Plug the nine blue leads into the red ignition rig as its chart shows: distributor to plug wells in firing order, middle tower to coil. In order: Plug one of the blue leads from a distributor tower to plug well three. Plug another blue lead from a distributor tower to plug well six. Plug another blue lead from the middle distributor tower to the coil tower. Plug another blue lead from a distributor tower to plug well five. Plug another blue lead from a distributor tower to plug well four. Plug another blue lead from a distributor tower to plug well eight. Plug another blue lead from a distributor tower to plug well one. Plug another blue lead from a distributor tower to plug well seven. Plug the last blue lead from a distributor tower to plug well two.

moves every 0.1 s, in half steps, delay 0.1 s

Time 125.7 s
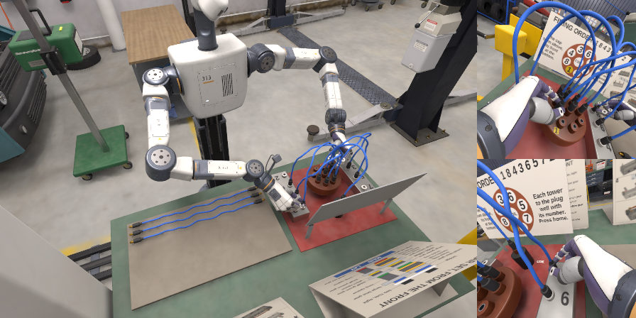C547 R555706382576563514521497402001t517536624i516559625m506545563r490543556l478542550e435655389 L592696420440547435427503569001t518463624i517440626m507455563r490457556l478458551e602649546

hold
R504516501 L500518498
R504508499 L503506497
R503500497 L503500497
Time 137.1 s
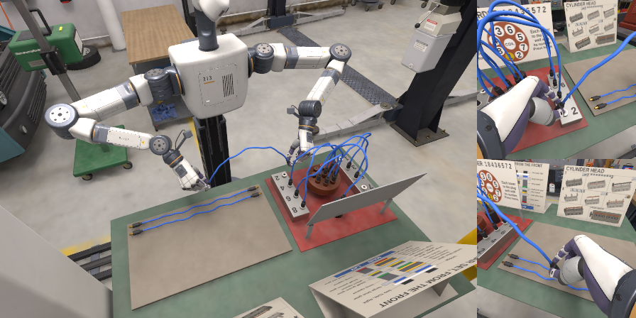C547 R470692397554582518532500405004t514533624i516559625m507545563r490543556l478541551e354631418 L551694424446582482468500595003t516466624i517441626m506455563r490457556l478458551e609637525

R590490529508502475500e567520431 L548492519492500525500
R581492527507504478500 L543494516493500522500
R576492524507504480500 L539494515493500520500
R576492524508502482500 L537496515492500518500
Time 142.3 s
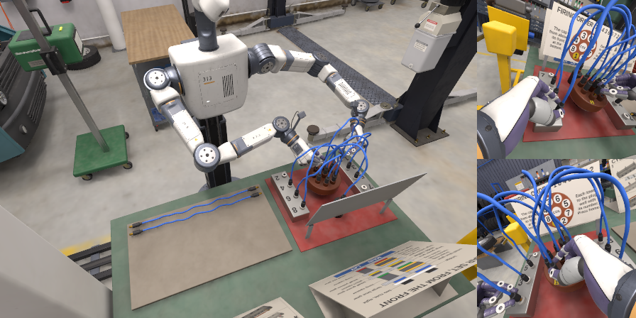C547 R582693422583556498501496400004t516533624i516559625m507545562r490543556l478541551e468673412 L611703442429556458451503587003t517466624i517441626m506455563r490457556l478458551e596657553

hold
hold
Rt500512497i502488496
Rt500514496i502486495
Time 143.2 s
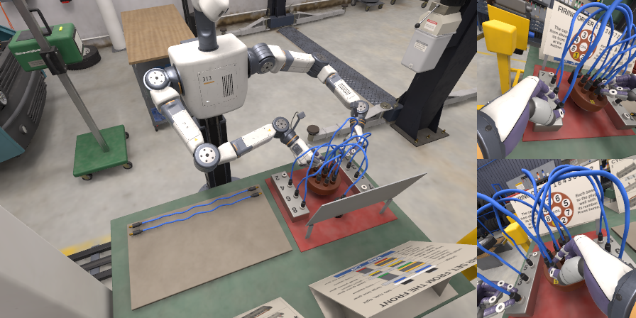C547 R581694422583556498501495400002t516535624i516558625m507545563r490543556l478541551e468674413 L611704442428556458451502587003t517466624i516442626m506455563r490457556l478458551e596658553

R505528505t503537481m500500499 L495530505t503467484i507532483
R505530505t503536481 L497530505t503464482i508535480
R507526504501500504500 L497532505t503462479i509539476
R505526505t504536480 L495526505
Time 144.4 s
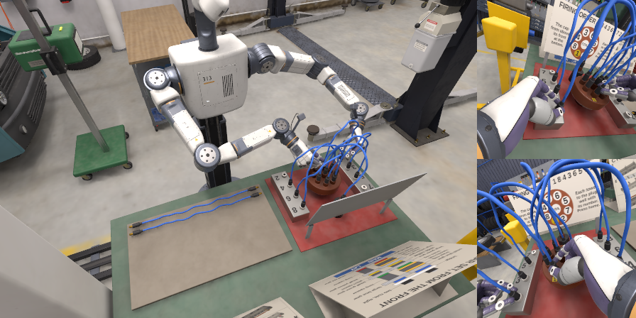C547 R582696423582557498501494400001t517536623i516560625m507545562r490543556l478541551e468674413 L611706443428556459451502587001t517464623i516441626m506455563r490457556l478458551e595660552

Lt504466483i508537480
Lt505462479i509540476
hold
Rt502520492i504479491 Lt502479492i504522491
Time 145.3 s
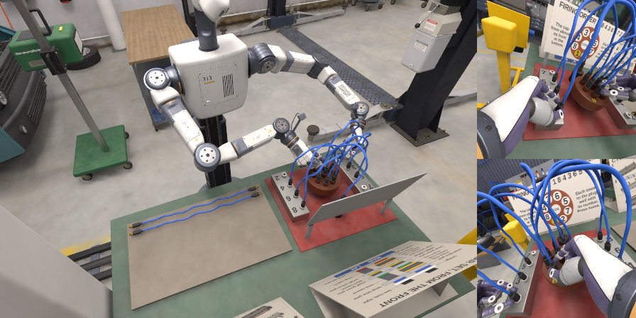C547 R582695422582557498501495400006t516532624i515562625m507545562r490543556l478541551e468674413 L611705442428556459451501587006t516468624i515439626m506455563r490457556l478458551e596659552

Li500499500
Rt501501499 Lt500501500m500500502r500501502l500501501
R494494500 L507494504t499501500m500503504r500503503l501503503
R482482501 L517482510t498501500m500500505r500501505l500501504
R469474502 L523478517m500502506r500501504l500501503
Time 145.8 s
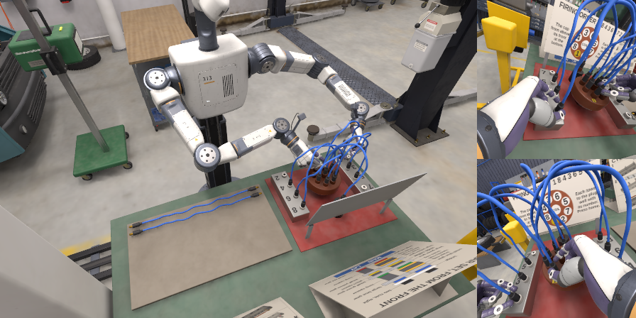C547 R581695422582557498501495400007t517532623i515564626m507545562r490543556l478541551e468674413 L611705442428556459451501587009t517469624i515436626m506456564r490458557l478459552e596659552

R460478506t499499501m500499503r500498502l500499501 L520484522m500500507r500499505l501501506e496500509
R452488512t499498501m500499504r500499504l500499503e470504481 L510500531m500500506r500501505e486514516
R438502518m499499508r500498507l501497504e460510481 L498520540r500501504e477520524
R422512516t499499501m499500505l501499506e446516481 L483532546r500500502e473516532
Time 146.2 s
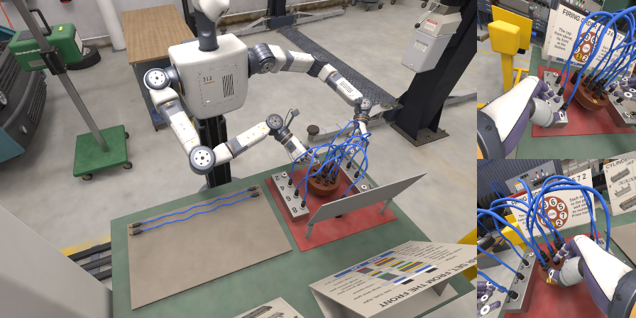C547 R574691423582557498501495400007t516532623i515564626m507544565r490542558l478541552e463674409 L615702447428556459451501587008t515470624i515436626m506457572r490459564l479461558e595659554

R406518512t499499501r500500504l500500504e428520477 L466536544m500500501r500500501
R397520502501498504500m500500502r500500502l500500502e418514471 L451532535503502495500
R392520490501496510500m500500502r500500502l500500502e411504467 L440528526506502490500
R394522480500494516500m500500502e406492464 L432522515507504488500
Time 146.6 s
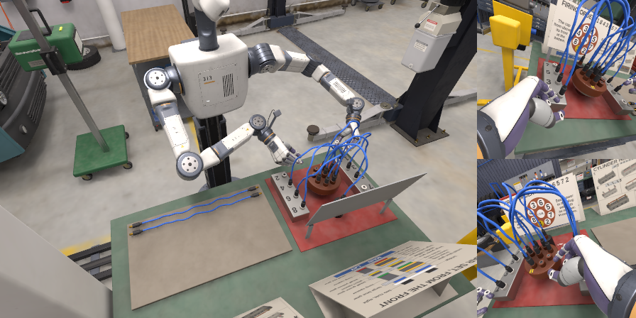C547 R556693425582558498501495400009t515530624i515564626m506544570r490541564l478539557e450677404 L609709455429557459451501587009t515470624i515436626m506457574r490460566l479461559e589661562

R398520472501492520500m500500502r500500502e404478463 L427514506510504483500
R401518468500490525500m500500502r500499501e404468463 L425510498513504478500
R402518463499488529500m500500502e405458467 L419508492516506473500e515446509
R410516461500490531500m500500502e414454472 L422506487514506474500e522450498
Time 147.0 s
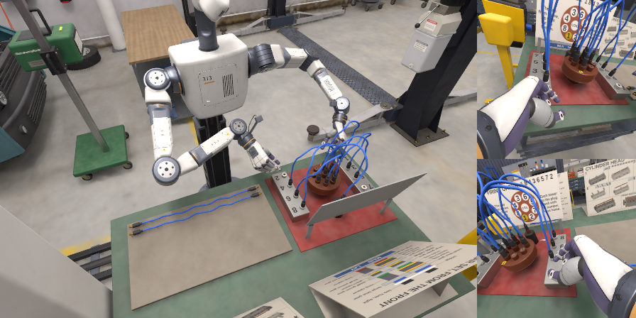C547 R534698421573568502507496400009t515530625i515564626m506543572r490541566l478539559e430674397 L595713458435568465454501589009t515470624i515436626m506457574r490460566l479461559e587655568

R420514463499492529500e429456479 L430500485512506474500e526450487
R434512467498492525500e438460485 L438500485511504479500e528456478
R438512468498492525500e441460488 L440498482511504479500e523476476
R436512467498494525500e442460492 L438500483509504479500e513508480
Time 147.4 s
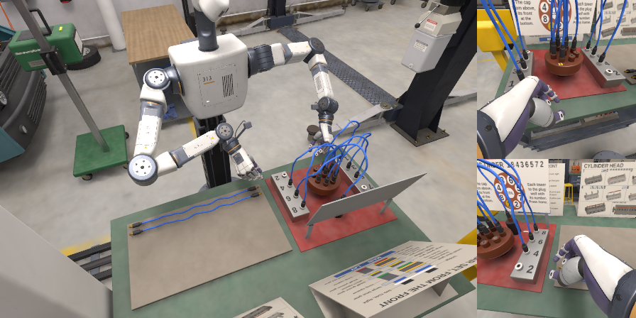C547 R517701413558581506514497401009t515530625i515564626m506543574r490540566l478539559e415665392 L581714455447581475457500590009t515470624i515436626m506457574r490460566l479461559e592645566

R435510465498494523500e443460494 L439498480509504477500e502538483
R433510464498492523500e442460498 L438498477511504477500e502552477
R430512462496492526500e438458501 L435496473511504477500e503562464
R427514459494492526500e439460505 L433496472510504475500e491590457
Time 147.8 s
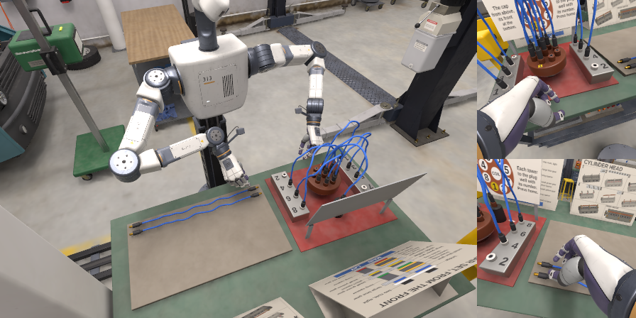C547 R503704406543590507520498402009t515530625i515564626m506543574r490540566l478539559e402657391 L568714451460590482460500592009t515470624i515436626m506457574r490460566l479461559e593651561

R422514454495492528500e437458510 L426496467511504472500e474626440
R415514451495490530500e434458515 L418494463511504472500e462642417
R412512448493490531500e437460520 L415492458511506470500
R410514447491492531500e438464522 L414492456513506470500
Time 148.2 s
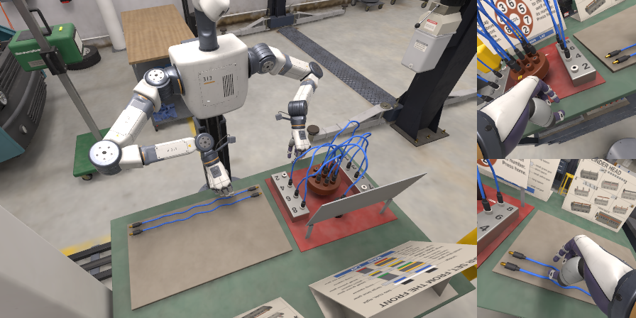C547 R486707397524597506526499403009t515530625i515564626m506543574r490540566l478539559e389648393 L554713445477597490462500593009t515470624i515436626m506457574r490460566l479461559e589674550

R410514447492492533500e446470524 L418492453512506468500
R410514449490494534500e450472523 L420492452512504468500
R409512451490496534500e456476524 L420494454512504468500
R411512452490496532500e463480524 L424494453512502468500
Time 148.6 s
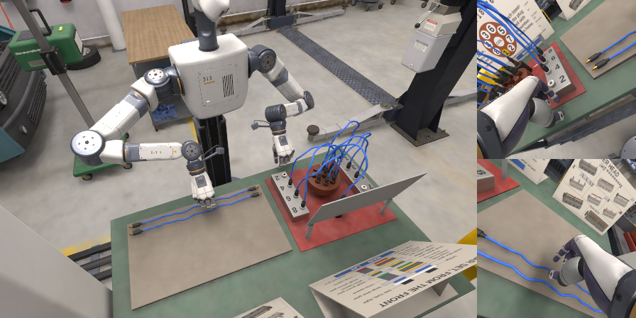C547 R467710386502600501532500405009t515530625i515564626m506543574r490540566l478539559e377642398 L538712436498600499466501594009t515470624i515436626m506457574r490460566l479461559e577696522

R419510457489498530500 L433494457512502468500
R428508463490500527500 L442494459509502471500e414526406
R429506466490500527500 L448498460510500473500e358550452
R421506465489500530500 L445498456510500473500e326550472
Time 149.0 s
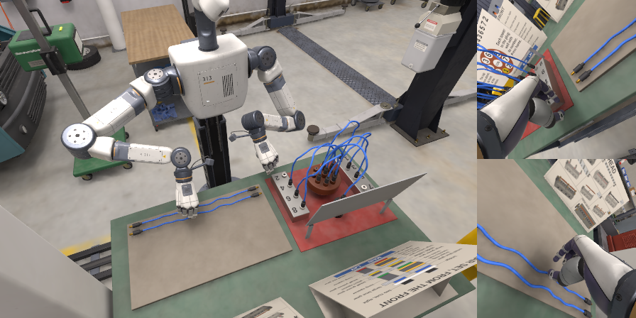C547 R449712377481598494533500406009t515530625i515564626m506543574r490540566l478539559e370639402 L525710427520598506467501595009t515470624i515436626m506457574r490460566l479461559e561704496

R408506462489500530500 L442498453511500470500e345526467
R399506462490500527500 L447498445509500471500e389502454
R398504464491500523500 L457502443508500475500e429488448
R399500470492500518500 L469502444506500482500e462482448
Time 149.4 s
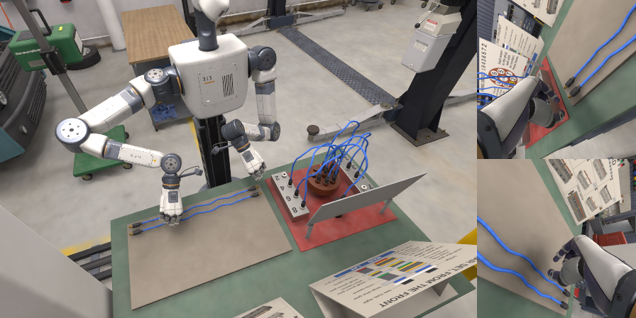C547 R430713369462592487533500406009t515530625i515564626m506543574r490540566l478539559e363637408 L515710418538591514467500594009t515470624i515436626m506457574r490460566l479461559e531710488

R404496479495500514500 L480502447503500489500e487478450
R412494487 L492504454500500494500e509478454
R424492493499500502500 L501506463e522482463
R440492499 L509506471e522486474
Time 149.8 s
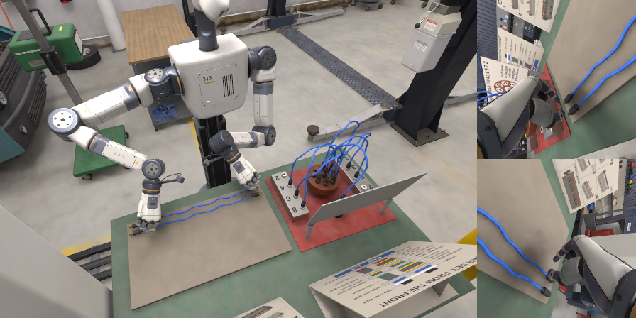C547 R410712364453587484533500406009t515530625i515564626m506543574r490540566l478539559e353634420 L510710407547587517467500594009t515470624i515436626m506457574r490460566l479461559e527705478

R459494500 L511504479e518490483
R480496501
hold
hold
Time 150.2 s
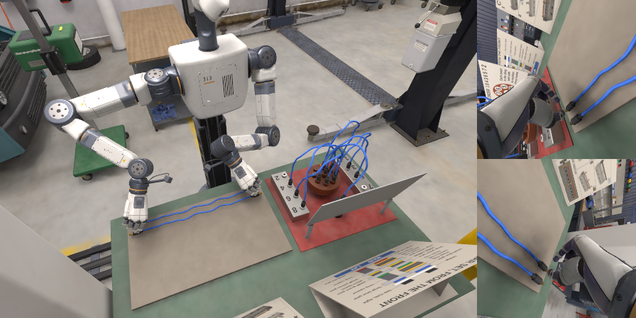C547 R401711364453587483533500406009t515530625i515564626m506543574r490540566l478539559e348632428 L512711402547587516467500594009t515470624i515436626m506457574r490460566l479461559e530703474

hold
R502514501t500498500i500501500 L500514500t500502501i500499500e512498499
R503528503500502502500 L498528499e524496496
R502538501 L500538498502500500500e530494494
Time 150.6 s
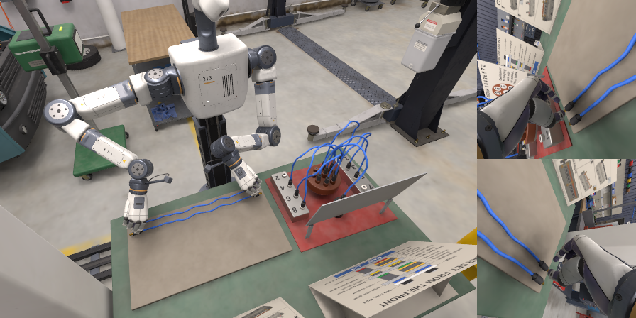C547 R401713364453587483533500406010t515529625i516564626m506543574r490540566l478539559e348632428 L512712403547587516467500594010t515471624i515436626m506457574r490460566l479461559e531703474

R502538500 L501538498e528494497
R502530500 L500530500e519498501
R500520502 L500522500
R500510502
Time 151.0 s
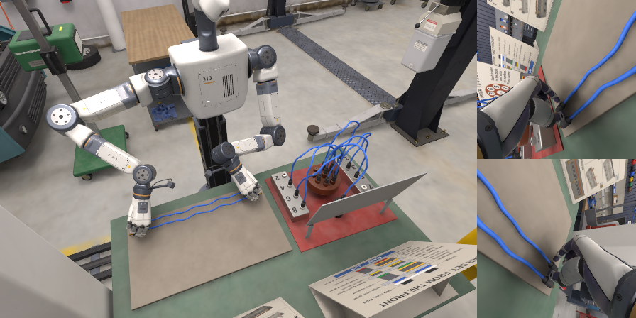C547 R402719364452586484532500405011t515528625i516565626m506543574r490540566l478539559e350634424 L512719402547586517467500594011t515472625i515435626m506457574r490460566l479461559e536702473

hold
R500502500
Ri499501500
Lt500500499i499499499
Rt500506500i500495500 Lt500493500i500506500
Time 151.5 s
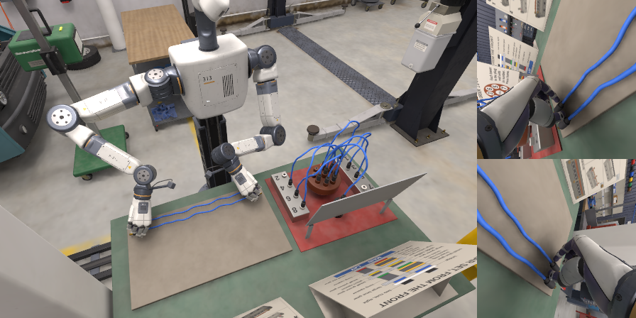C547 R402720365452586484532500405011t515528624i515565626m506543574r490540566l478539559e351634423 L512720402547587517467500594011t515472625i515435626m506457574r490460566l479461559e536702473

Rt500505500 Lt500494500
Rt501506500i501494500 L500502500
Rt500505500i501492500 Lt500494499i501509499
Rt500505500i501492499 Lt500499500i501509499
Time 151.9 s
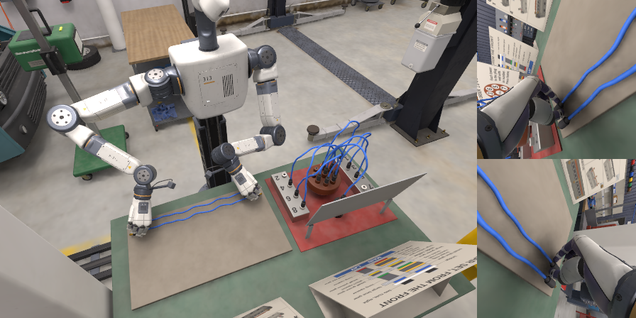C547 R402720365452586484533500405005t515533624i515563626m506543574r490540566l478539559e351634423 L512720402547587517467500594005t515467625i515437627m506457574r490460566l479461559e536702473

Rt500502499i501494498 Lt501495498i502509497
Rt501510496i502486495m500500499r500500499 Lt502485495i503519493m500500497r500500498l500499498
Rt502520492i504477491m500500497r500500497l501500497 Lt503476490i505526488r500500497l500500497
Rt503526489i505472488 Lt503474490i505527488m500500497l501500497
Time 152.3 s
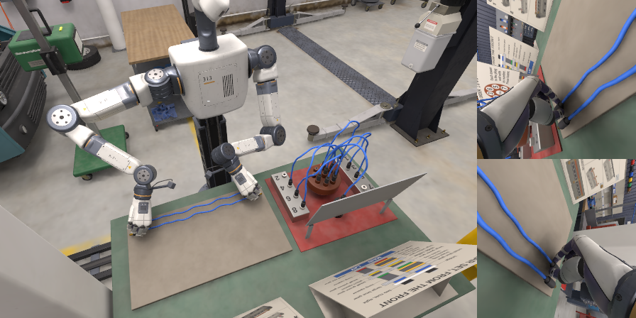C547 R402720364452586484533500405003t515534625i515561626m506543574r490540566l478539559e351634423 L512720402547587516467500594003t515466624i515440626m506457574r490460565l479461559e537702473

Rm500500497r500500497 Lt503475490i505528488m500500497r500500497l501499497
Rm500500497r500500497l501501498 Li505527488m500500497r500500497l501499497
Rt503524490m500500497l501501498 Lm500500497
Rm500500497r500500497l500500498 L499504502m500500497r500500497l500500498
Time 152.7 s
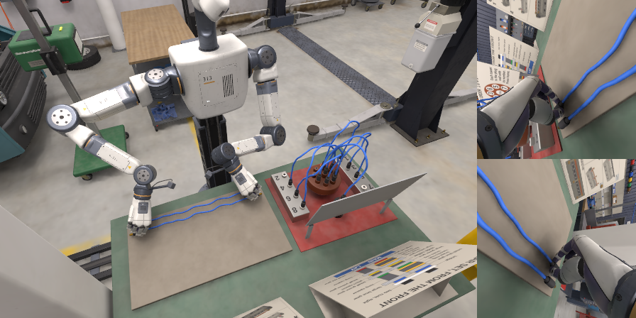C547 R402720364452586483532500405001t515536624i516560626m506544570r490540562l479539556e351634423 L512720402547587516467500594001t515464624i516440626m507456569r490460561l479460555e537702473

Rm500500497r500500497l500500498
Lm500500497r500499497l500500498
R500500502m500500497r500501498l500501498 L499500502
R500486502 L499486502m500500497l500499499
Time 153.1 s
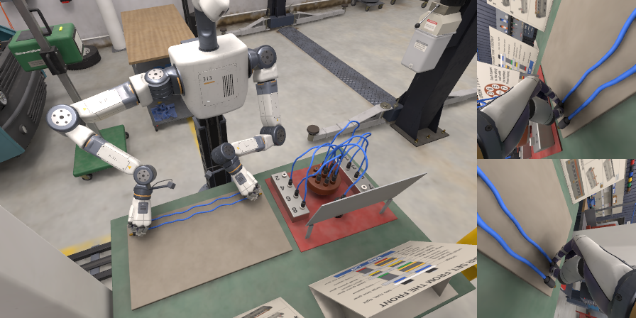C547 R402720364452586483532500405001t515536624i516560626m506544567r491540558l479540553e351634423 L512720402547587516467500594001t515464624i516440626m507456566r490459558l479460552e537702473

R496472501m500500497 L495472503m500499498r499499499l500499499e504490484
R479470505t503518494i503480492m500501498r499501499l500501499 L479470505t502483494i503521492m500499498r499499499e483496490
R462482514501500498500t502511497i501487496m500501498 L462482514499500502500t501489496i502514495l500499499e457510509
R458492529503500489500i500486495 L460492529497500511500r500499499e458522529
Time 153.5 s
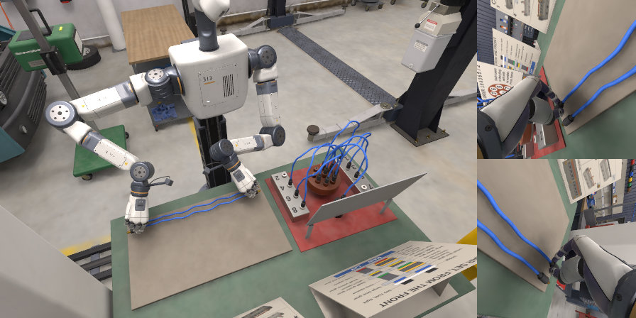C547 R399715365452586484533500405002t515535624i518560626m507544563r490541557l478541551e349633427 L509715403547587517467500594002t515465624i515440626m507455563r490458557l479459551e536701471

R467496541507500480500r500501499 L472494542493500520500e484524541
R491496546509500471500i501487496 L495496547490500527500r500499499e520522546
R515494542510500466500 L518496545490500532500e537522557
R534494537511500464500 L531498542489500536500t502486496i502514495e542522568
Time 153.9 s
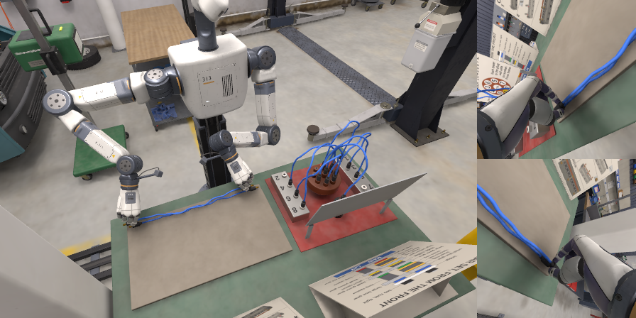C547 R395715374466593489532500405003t516534625i516559626m507545563r490542556l478542551e342630441 L504714411533594511467500594003t515466624i516441626m507455563r490457556l478458551e532706479

R544496536513500464500 L537498538489500536500
R551496539513500464500 L541498539489500536500t502483495i502517494
R558496541513500464500 L545496540489500536500t502481493i503519493
R571496542513500464500 L552496542489500536500t501487496i502513496
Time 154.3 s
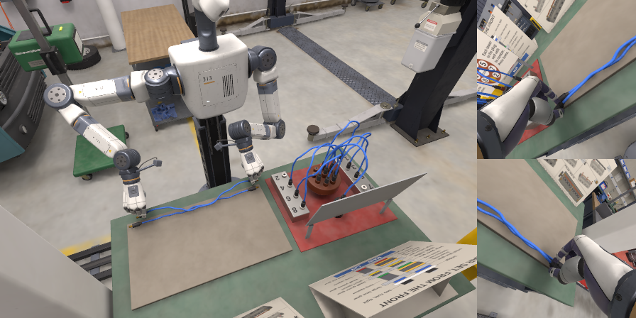C547 R405714382491600497532500405003t516534625i515560626m507545563r490542556l478542551e340628448 L511714419509600503467500595003t515466624i516441626m507455563r490457556l478458551e540710494

R581496541511500464500 L557498543489500536500
R589496541511500464500 L560498542487500536500t501488496
R593496542513500464500 L563498544486500535500
R596496544512500466500 L563498544488500534500
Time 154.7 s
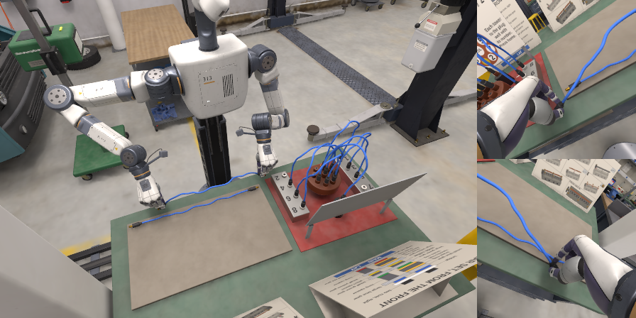C547 R423713390516599506532500405003t516534625i515560626m507545563r490542556l478542551e340629446 L522713427483598494468500595003t515465624i515440626m507455563r490457556l478458551e549711515

R597496541512500468500 L562498542490500532500
R599496541510500468500 L561496538490500532500t502485495i503516494
R601496540510500468500 L563498536489500530500t501487496i502514495
R602496542511500470500 L564498531491500529500
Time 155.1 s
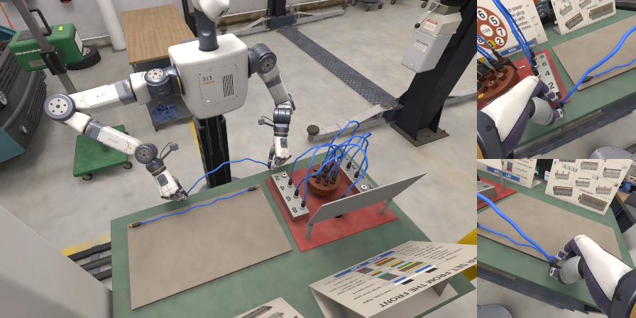C547 R444712399538592513532500405003t516534625i515560626m507545563r490542556l478542551e344631436 L533712435462591487468500595003t516466624i516441626m507455563r490457556l478458551e559704537

R601496540511500470500 L561498530491500529500i502513496
R601494538509500471500 L561496528491500529500
R601494540510500473500e565538417 L560496526490498527500
R601494540510500473500e573544421 L560496524490498527500
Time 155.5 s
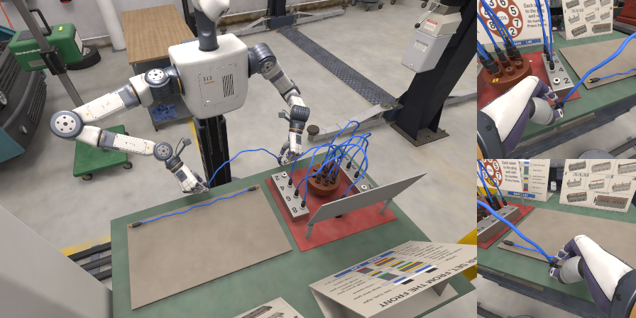C547 R465711408556581519533500405003t516534625i515560626m507545563r490542556l478542551e353637420 L545711441444581481468500595003t515466624i515440626m507455563r490457556l478458551e566694552

R602494536510500473500 L560496524490500527500
R602494534510500473500 L560496524492500525500e496486524
R602492534508500475500 L559496522492500525500e487500514
R604490533507502478500 L561494521491500523500e489504507
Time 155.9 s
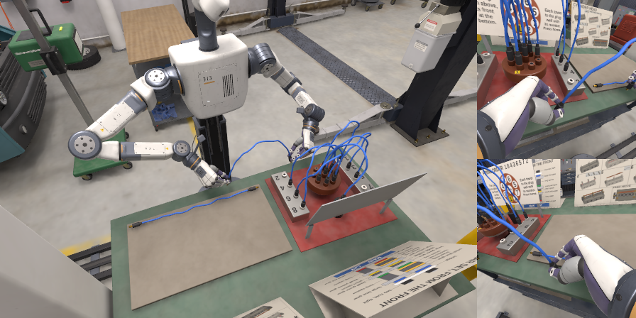C547 R486709416569568524533500406003t516534625i515560626m507545563r490542556l478542551e369647405 L557710446431568476467500594003t515466624i515440626m507455563r490457556l478458551e568688560

R605488531507502480500 L566494522493500520500
R605486531506504482500 L572494523495500520500
R604484529504508484500 L580494521494500518500
R606482527503512487500t501514495i503486495r500501499 L585494519495500514500
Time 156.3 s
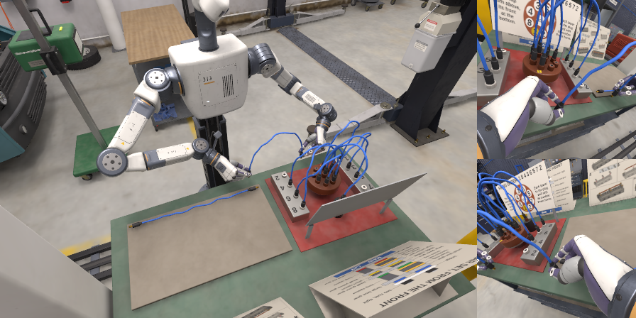C547 R508706422578556526531500405003t516534625i515560626m507545563r490542556l478542551e389661398 L571708450422556473467500594003t515466624i515440626m507455563r490457556l478458551e567688561

R607480524504518491500t500513496i502487496 L593492517496500509500
R605476523503522495500t500514495i502486495 L600490513500500506500
R601474522500524498500t501514495e638548516 L603490509
R595472517498526500500e638532522 L601490501500496500500
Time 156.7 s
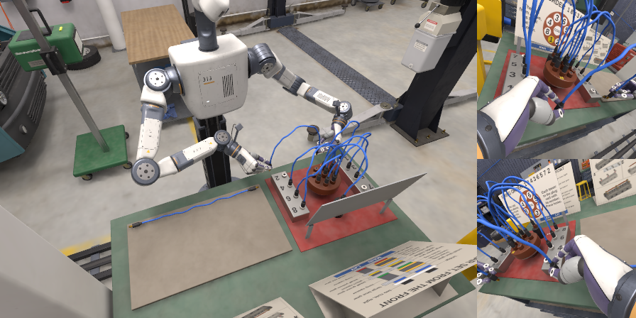C547 R530701427584552517519501402003t515534624i515560626m507545563r490543556l478542551e413675398 L590706454419551472467500594003t515466624i515440626m507455563r490457556l478458551e572687557

R590472512500526502500t501513496i502488496 L596488494500494498500
R578474507500524502500e605536545 L581488487501492498500
R569476503500522502500e589534549 L569488480503492497500
R564476498500522502500t501514495i502486495 L560486468501492496500
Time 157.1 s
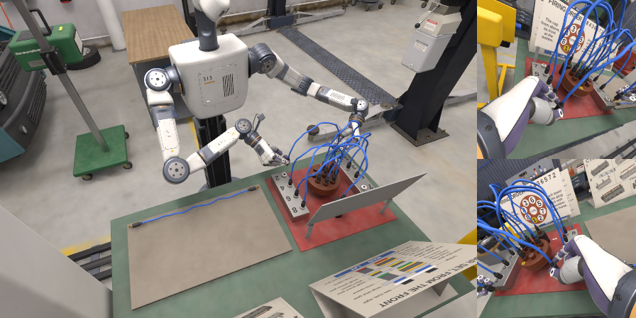C547 R548696428585553502502501400003t515534624i516560626m507545563r490543556l478542551e438682404 L609704452420551468463500593003t515466624i515440626m507455563r490457556l478458551e581684549

R564474492499522502500t501513496i502487496 L557484457501490496500
R564472486499524502500 L554484437501490496500t501486496i503515495
R564470477500526502500e585480532 L551482417501490498500
R555472472500524502500e573466519 L537480402501490498500t501484494i503517493
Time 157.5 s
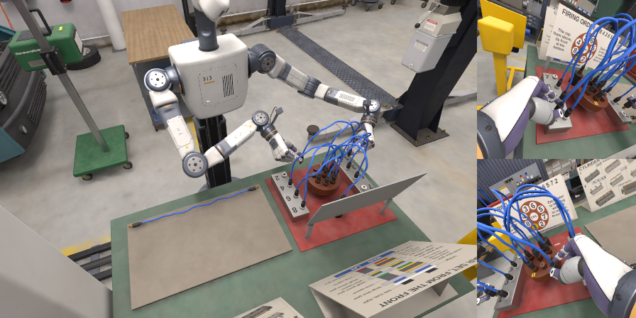C547 R561691426583554488486500401003t515534624i515560626m507545563r490543556l478542551e455684412 L620701442423553464458500591003t515466625i516440626m507455563r490457556l478458551e588681539

R543476468500520502500t501514495i502486495e556466508 L522478393501490496500t502481493i503520492
R530480465500514500500t501513496i502487496 L507480391501492496500t502478492i503522491
R520482466500510500500 L497482391501494498500t503476490i503523490
R512486468 L491486401t504474489i503526488
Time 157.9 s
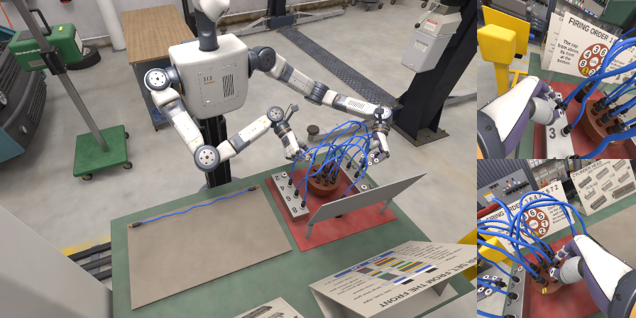C547 R569686419581555477473501404003t515535624i515560626m507545563r490543556l478542551e467678415 L625697420426555461453500588002t515466624i518441626m507455563r490457556l478458551e593679522

R508492473 L489488416
R505502478 L491498440
R503512489 L494510460500498498500t504477491i504522490
R501522496 L497524480t503485495i503515495
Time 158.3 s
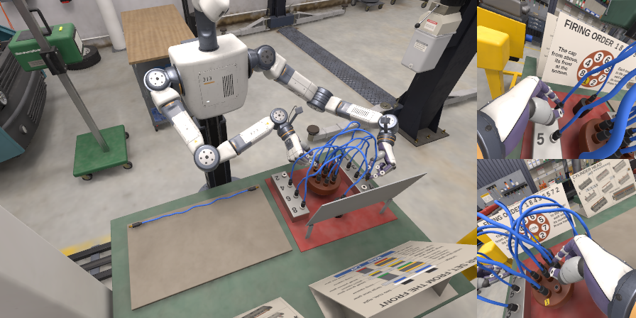C547 R571685414580555477472501404003t515535624i515560626m507545563r490543556l478542551e468676415 L623696405427555460452500588002t515465624i516441626m507455563r490457556l478458551e594678507

R500528500e496506501 L499528494t502488496i502512496
R500520500 L500522500
R500508500
L500500500
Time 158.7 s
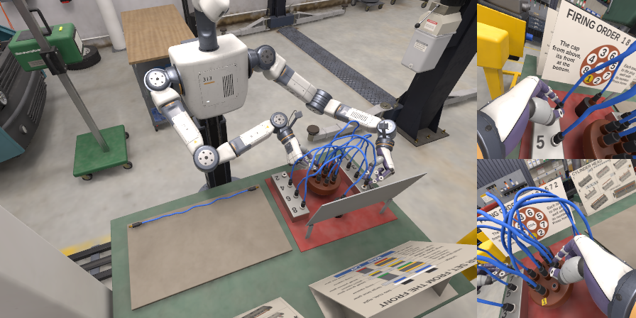C547 R571689413580555476472500404003t515535624i515560626m507545563r490543556l478542551e467678415 L623700403427555460452500587003t516466624i516441626m507455563r490457556l478458551e593680505

hold
hold
hold
R499504502494502500500 L500504502496500501500
R499508502491500496500 L501506504494500500500
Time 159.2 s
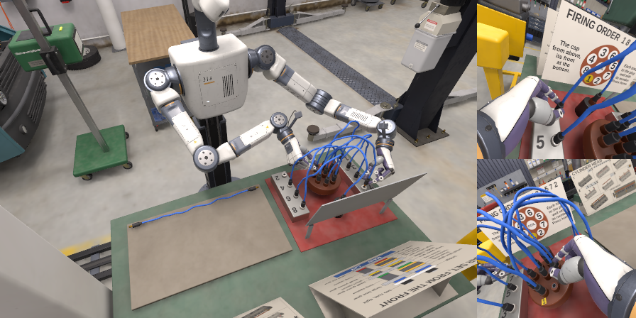C547 R571690413580555477472500404003t515535624i515560626m507545563r490543556l478542551e467678415 L623700403427555459451500587003t516466624i516441626m507455563r490457556l478458551e593680505

R499510502493500498500 L501508504
R498510500 L500508502498500500500
R500512500 L500512500
R500512500 L500514498
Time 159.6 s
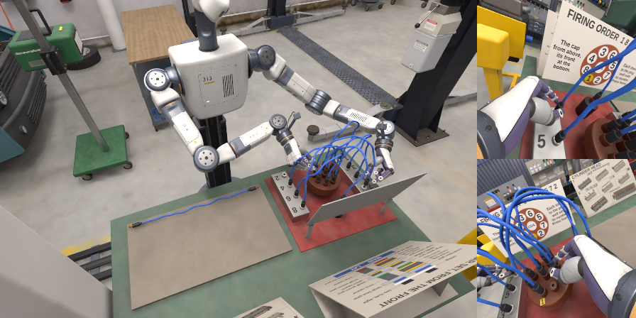C547 R571691414581553474471497404003t515535624i515560626m507545563r490543556l478542551e466679415 L623701403427554458451503587003t516466624i516441626m507455563r490457556l478458551e592681505

R500508500
hold
Rt501514496i502486495
Rt502516495i503483494
